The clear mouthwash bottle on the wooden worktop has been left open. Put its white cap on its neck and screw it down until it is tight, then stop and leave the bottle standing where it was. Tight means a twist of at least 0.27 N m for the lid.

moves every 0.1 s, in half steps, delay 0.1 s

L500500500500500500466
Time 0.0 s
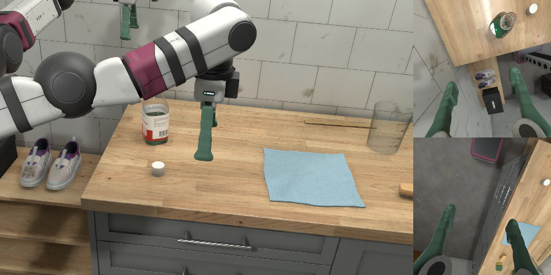C532 R507605415500600500508500600100e460565381 L450614579500600500492500400100e413574531

L505500492500498500500
L515500481498492502500
L527498464498484504500
L544498440498478504500
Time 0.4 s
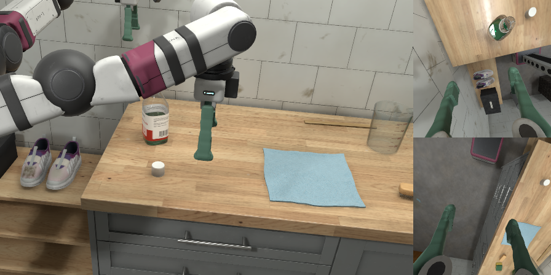C532 R507605415500600500508500600100e459565381 L452614576499600499497499400094e413574531

L552500422498474506500
L555502411498472506500
L555506406500472502500
L551512404502474500500
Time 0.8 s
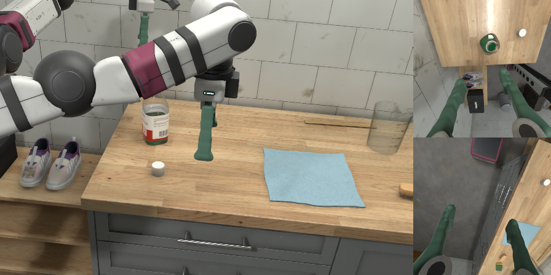C532 R507605415500600500508500600100e459565381 L464614559495600499516500401066e413574531

L547518402500472500500
L542524400500470496500
L539536405500466496500
L533550409496462496500
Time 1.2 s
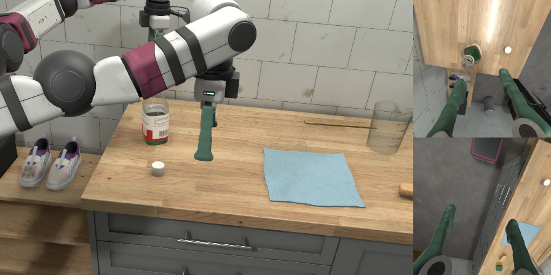C532 R507605415500600500508500600100e459565381 L473619537496600501538502407066e415578531

L528564416496456496500
L522576426496448496500
L519590438494444496500
L516598449496442496500
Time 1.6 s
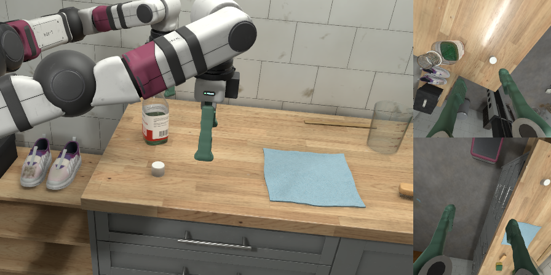C532 R507605415500600500508500600100e459565381 L479634520498600498568499427066e420593530

L511604459498438498500
L505606465500436500500
L498604468504438500500
L492600471506440500500
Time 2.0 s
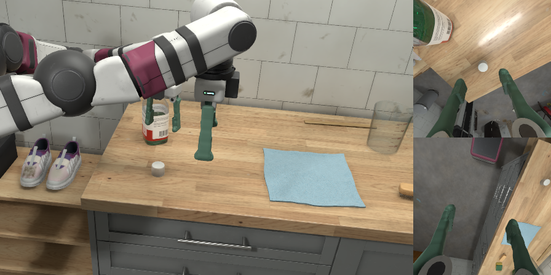C532 R507605415500600500508500600100e459565381 L481657511500600496594498466066e422617522

L488580477506450502500
L489552483504466502500
L491528491502482500500
hold
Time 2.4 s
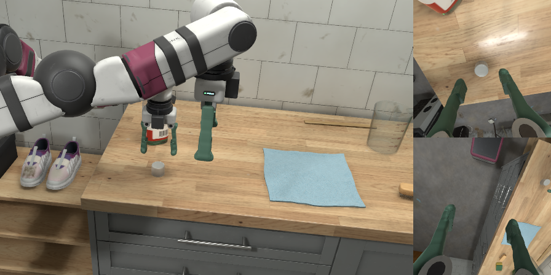C532 R507605415500600500508500600100e459565381 L479673506500600499600500499066e420635510

hold
hold
L502502500
L502512498
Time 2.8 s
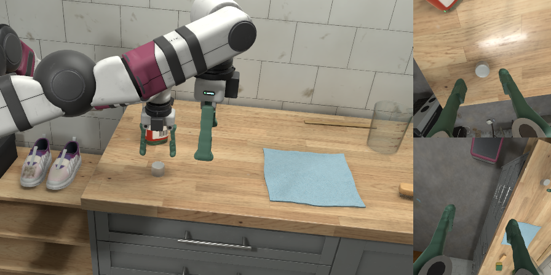C532 R507605415500600500508500600100e459565381 L479673506500600500600500500066e419636510

L500522498500500502486
L500534500
L500542500
L500542500
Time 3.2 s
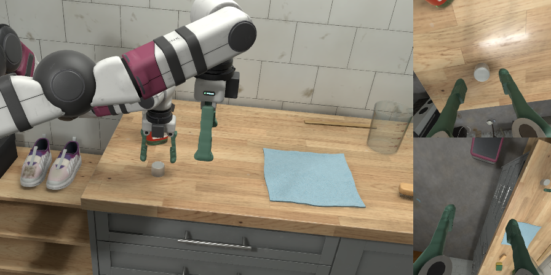C532 R507605415500600500508500600100e459565381 L479679506499600499600501500066e419639506

L500536500502500498500
L500524500
L500516498
L500508500
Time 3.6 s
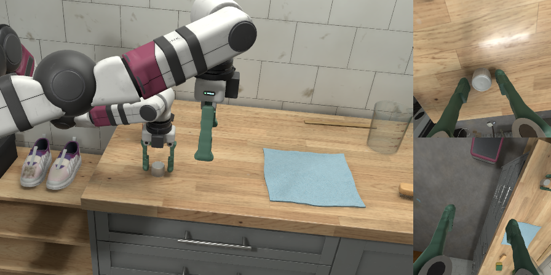C532 R507605415500600500508500600100e459565381 L479686506500600500600500500052e418643502

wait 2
L500500500500500500460
L500500500500500500460
L500498498500500500460
hold
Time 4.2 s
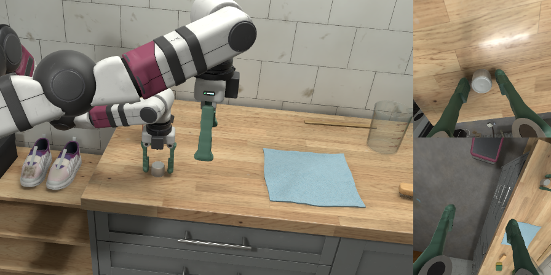C532 R507605415500600500508500600100e459565381 L479687506500600500600500500052e418643502

hold
L500500500500500500460
L500500500500500500460
hold
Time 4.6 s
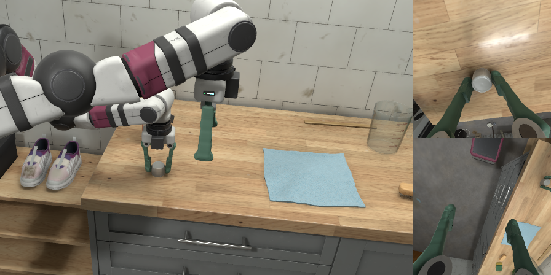C532 R507605415500600500508500600100e459565381 L479687506500600500600500500037e418643502

hold
hold
hold
hold
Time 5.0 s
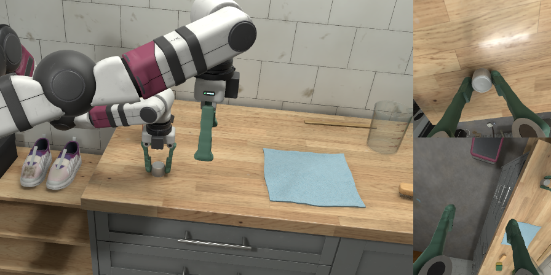C532 R507605415500600500508500600100e459565381 L479687506500600500600500500036e418643502

R500494500 L500496500
R500482500e502486498 L500482500e498482502
R498466500e504476496 L498466500e498464500
R498458498e500460500 L498458500e498456500
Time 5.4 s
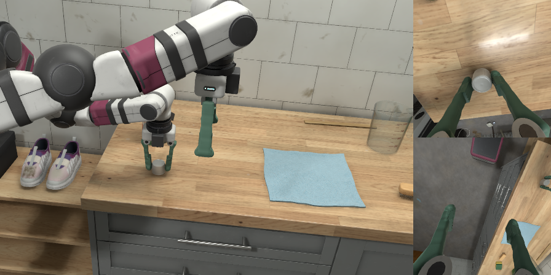C532 R507602415500600500508500600100e459563381 L479684506500600500600500500036e418641502

R498460498e500460500 L498460498e500460500
R500472500e502474500 L500470498e500470498
R500488500
hold
